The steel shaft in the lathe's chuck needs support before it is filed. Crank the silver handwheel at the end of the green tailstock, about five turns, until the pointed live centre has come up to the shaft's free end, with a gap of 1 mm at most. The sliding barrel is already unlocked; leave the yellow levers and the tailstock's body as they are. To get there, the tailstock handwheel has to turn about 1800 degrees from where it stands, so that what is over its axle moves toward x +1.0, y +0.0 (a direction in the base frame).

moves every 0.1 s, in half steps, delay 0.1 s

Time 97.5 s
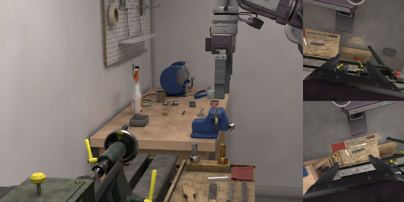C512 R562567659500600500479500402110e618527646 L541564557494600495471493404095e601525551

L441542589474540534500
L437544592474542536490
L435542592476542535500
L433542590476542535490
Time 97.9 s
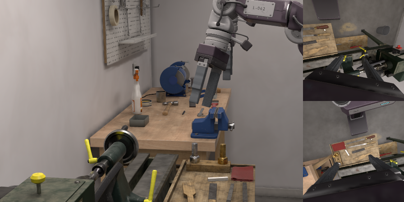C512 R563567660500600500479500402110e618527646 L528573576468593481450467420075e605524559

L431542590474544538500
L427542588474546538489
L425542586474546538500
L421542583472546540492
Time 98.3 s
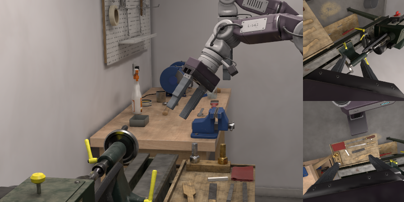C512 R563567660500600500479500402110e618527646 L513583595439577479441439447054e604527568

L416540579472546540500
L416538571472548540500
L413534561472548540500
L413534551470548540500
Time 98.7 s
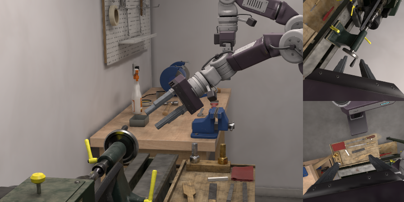C512 R563567660500600500479500402110e618527646 L495592611416553489449416482046e598534577

L418532537476542531500
L423532522485528521500
L432524508495514512500
L448516497498506506500
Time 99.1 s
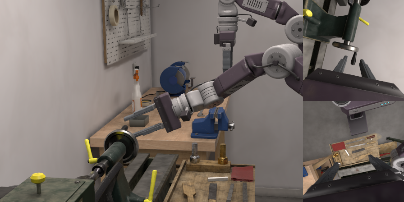C512 R563567660500600500479500402110e618527646 L477599619407536504465407507046e588545581

L468508494
hold
hold
hold
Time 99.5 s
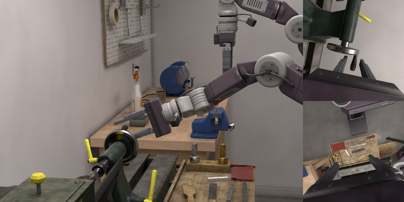C512 R563567660500600500479500402110e618527646 L472601618406534506466406507046e583550581

L500498498
R502500498
L500498498500500500484
L500498500
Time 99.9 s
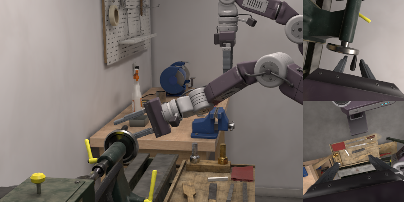C512 R563567660500600500479500402110e618527646 L471601618406534506466406507046e583551581

hold
L502498500
L502496500500500502484
hold
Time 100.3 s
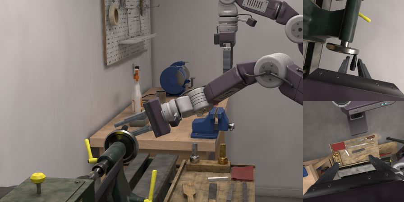C512 R563567660500600500479500402110e618527646 L471601618406534506466406507018e583551581

hold
L494502500
L480506503500500500496
L464518506
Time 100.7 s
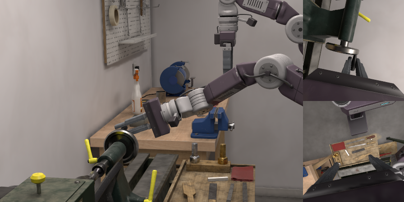C512 R563567659500600500479500402110e618527646 L470601619406534506467406507017e582552581

L448532509
L447548511
L456558508500502498507
L472560506500502500506
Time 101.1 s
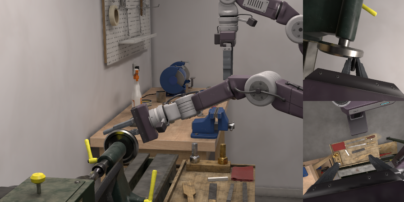C512 R563567660500600500479500402110e618527646 L460608621406534506466406507017e576564583

L486552501
L502550498
L518552493
L537540490
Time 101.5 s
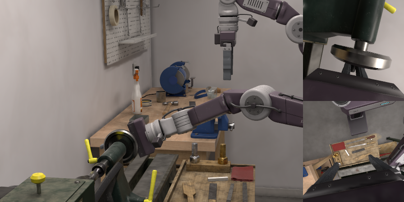C512 R563567660500600500479500402110e618527646 L459619621406534506467406507017e573574584

L555528487500500500500
L567508484
L571490484
L569472484
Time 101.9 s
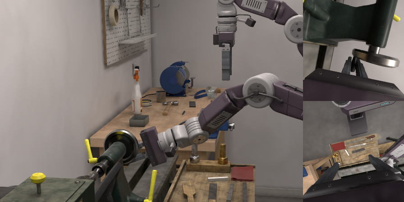C512 R562567660500600500479500402110e618527646 L470624619406534506466406507017e576565585

L563458484
L551448487
L537446490
L526448493
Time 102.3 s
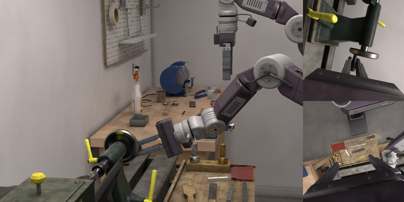C512 R562567660500600500479500402110e618527646 L481616616406534506467406507017e583552583

L514442495
L496442500
L476450503
L454462509
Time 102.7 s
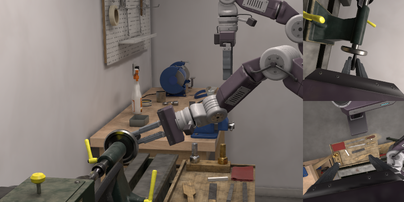C512 R563567659500600500479500402110e619527646 L481606616406534506466406507017e587546581

L439480511
L431500514
L427520514
L435538512
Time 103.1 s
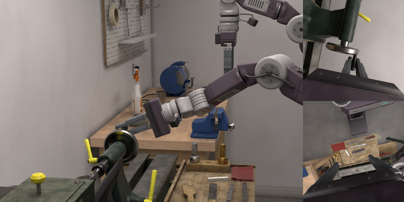C512 R563567659500600500479500402110e618527646 L469601619406533506468406507017e582552581

L443552511
L460558506
L476556503
L492550500
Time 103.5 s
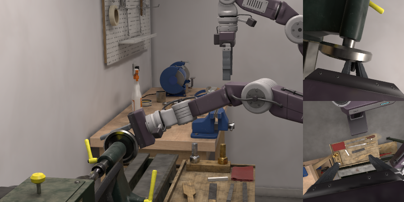C512 R563567659500600500479500402110e618527646 L458611621406533506467406507017e574569584

L506556496
L524552493
L541538490
L557522487
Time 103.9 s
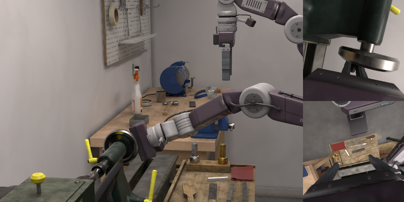C512 R562567660500600500479500402110e618527646 L461621621406534506467406507017e573572584

L569508484
L573486484
L571470482
L561454485
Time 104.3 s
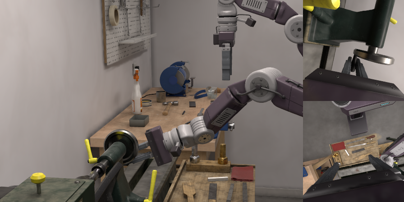C512 R562567660500600500479500402110e619527646 L474623618406534506466406507017e578561584

L551448487
L536448492
L526448493
L510444497
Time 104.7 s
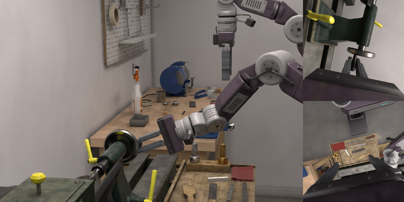C512 R562567660501600500479500402110e618527646 L481613616406534506466406507017e585549582

L492444500
L472454506
L452466509
L437484512
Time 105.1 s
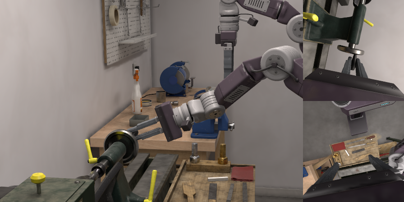C512 R564567659500600500479500402110e619527646 L479603617406535506466406508017e586546580

L429504514
L429522514
L435540512
L448554509
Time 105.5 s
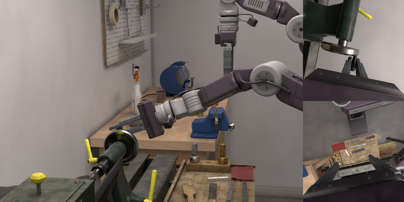C512 R563567659500600500479500402110e618527646 L464603620406533506467406507017e579557582

L462558506
L480554503
L492552500
L508556496
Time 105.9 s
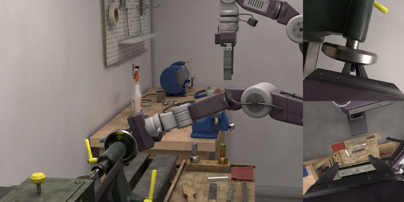C512 R563567659500600500479500402110e618527646 L458614621406534506467406507017e573572584

L526548493
L545538489
L561522487
L569502484
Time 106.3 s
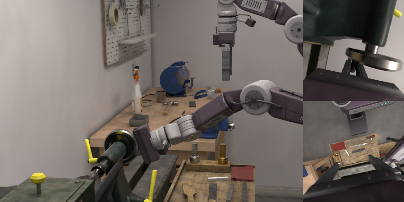C512 R562567660500600500479500402110e618527646 L464623620406534506466406507017e574570584

L573484484
L569466484
L561454487
L545448489
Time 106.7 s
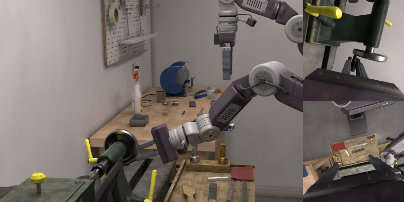C512 R563567660500600500479500402110e619527646 L478620617406534506466406507017e580557584

L530448492
L520454495
L512460497
L506472498
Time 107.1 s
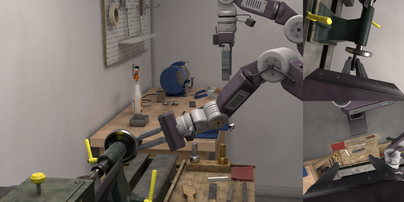C512 R562567660500600500479500402110e618527646 L482611616406535506466406507017e586547581

L506484498
hold
hold
L506490498
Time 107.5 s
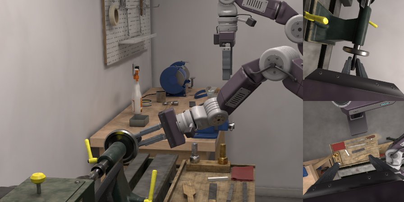C512 R562567660500600500479500402110e619527646 L482609616406534506466406507017e587546581

L502482500
L496472500
L480466503
L462468508
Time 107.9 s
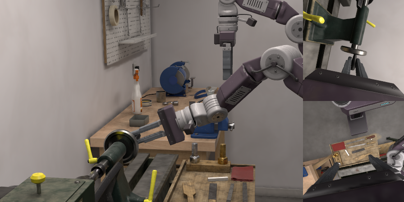C512 R563567659500600500479500402110e618527646 L481606616407535506466406508017e587546581

L445478511
L435494514
L431512514
L435530514
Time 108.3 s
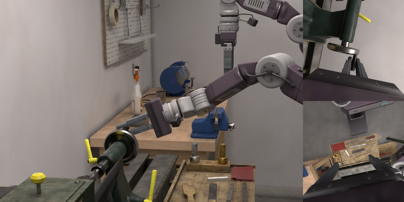C512 R563567659500600500479500402110e618527646 L470601619406533506467406507017e582551581

L443546511
L454556509
L470558506
L484552503
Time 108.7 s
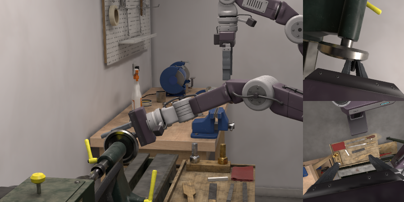C512 R563567660500600500479500402110e618527646 L459610621406534506466406507017e575567583

L498552498
L512554495
L532548490
L547534487
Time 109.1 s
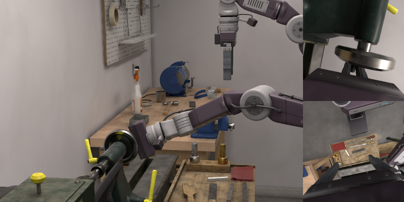C512 R563567660500600500479500402110e618527646 L460620621406533506467406507017e573574584

L563516486
L571498484
L573480484
L569466484
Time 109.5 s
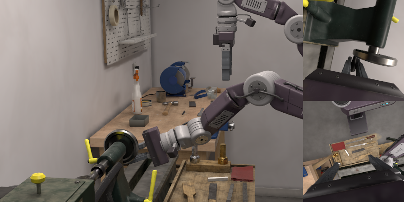C512 R562567659500600500479500402110e618527646 L472624618406534506467406507017e577563585

L557452487
L543448490
L528450492
L518450495
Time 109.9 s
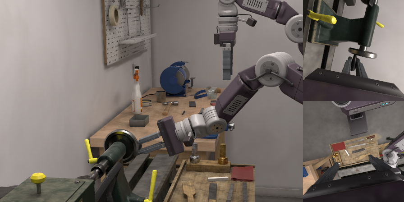C512 R562567660500600500479500402110e618527646 L482615616406535506466406508017e584550582

L502446500
L486448503
L464454508
L447470511
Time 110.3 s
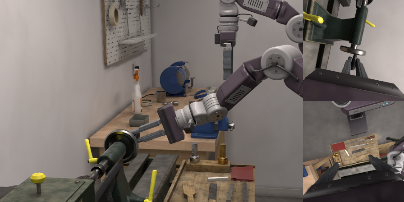C512 R563567659500600500479500402110e619527646 L481605616406535506466406508017e587545580

L433488514
L429506514
L431526514
L435542514
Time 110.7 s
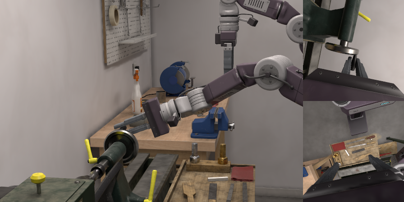C512 R563567659500600500479500402110e618527646 L468601619406534506467406507017e581553581

L449554511
L460558508
L478550503
L492548500
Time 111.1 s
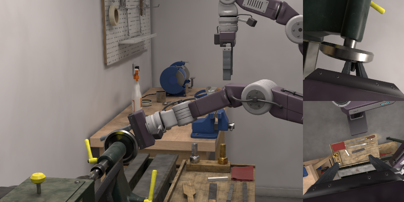C512 R563567659500600500479500402110e618527646 L459612621406534506467406507017e574570584

L506554496
L524552493
L541538490
L557524487
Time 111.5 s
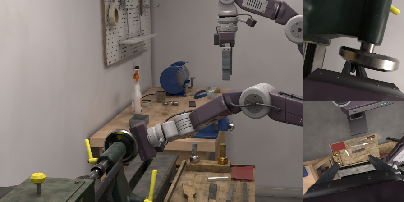C512 R562567660500600500479500402110e618527646 L461621621406534506467406507017e573572584

L569504484
L573488484
L567470484
L561458485
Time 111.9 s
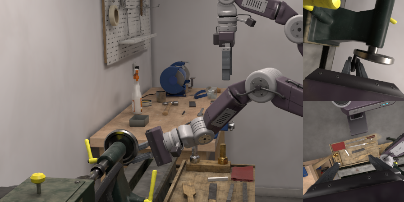C512 R562567660500600500479500402110e619527646 L474623618406534506466406507017e578561584

L549450487
L535450490
L522450495
L510446497
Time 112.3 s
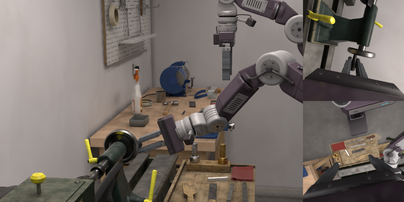C512 R562567660500600500479500402110e618527646 L482614616406535506466406507017e585549582

L494442500
L476450503
L462464506
L454476509
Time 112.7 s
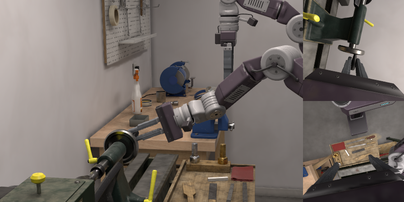C512 R563567659500600500479500402110e619527646 L479604617406534506466406507017e587546580

L456486508
L464492506
L478496503
hold
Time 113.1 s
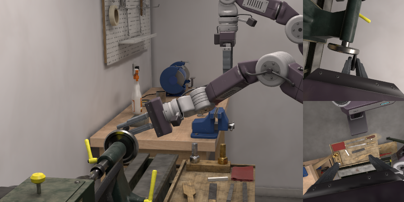C512 R563567660500600500479500402110e618527646 L472601618406535506466406507017e583550581

hold
hold
L502498498500500500529
L506496498
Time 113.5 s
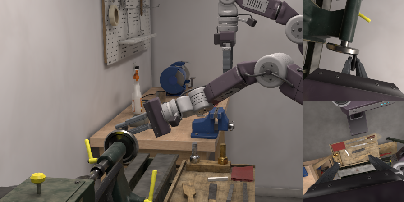C512 R563567660500600500479500402110e618527646 L471601618406534506466406507017e583551581

L520490497
L538484498500500502519
L558474497
L574466494500500500516
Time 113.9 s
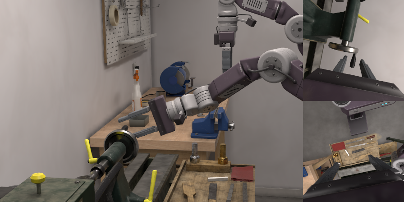C512 R562567659500600500479500402110e618527646 L476599618406533506467406507047e585547580

L582460493
L582456491500498498510
L572460492
L560466495500500500505
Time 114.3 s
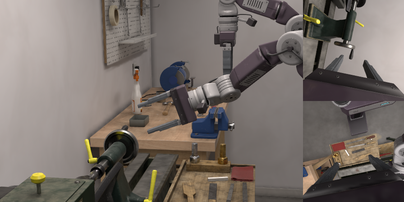C512 R563567660500600500479500402110e618527646 L493590617406534506467406507073e597535577

L542474496
L528482496
L514490495
L506496498
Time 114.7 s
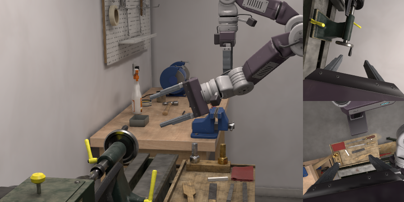C512 R563567660500600500479500402110e618527646 L501585617406533507467406507078e604530574

hold
hold
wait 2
L504496498
hold
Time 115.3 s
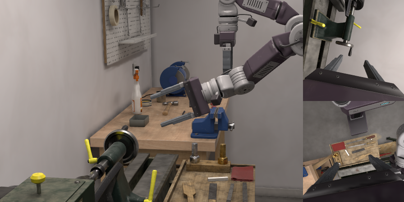C512 R563567660500600500479500402110e618527646 L501585617406534506467406507078e604530574

L504496498
hold
hold
hold
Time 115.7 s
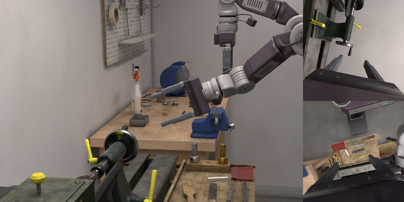C512 R563567660500600500479500402110e618527646 L501585616406534506467406507078e605529573

hold
hold
hold
hold
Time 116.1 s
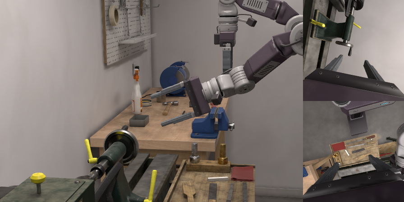C512 R563567660500600500479500402110e618527646 L501585616406534506467406507078e605529573

done
